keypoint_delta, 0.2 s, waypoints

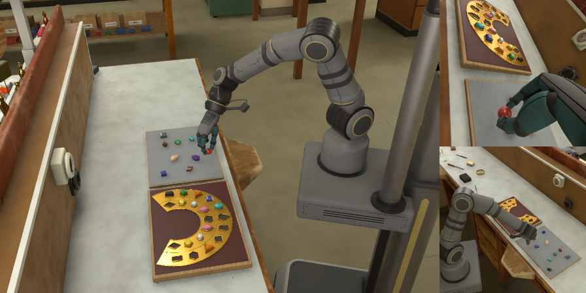R -55 758 1073, 0 100 0, -65 0 -76, 9, tips 13 23 104, 13 53 106, 5 37 55. Base. Camera 808, -1 57 82, 100 3 0

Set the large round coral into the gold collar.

R501496443496501491505501506t501506498i501493498m500500501 B500500500
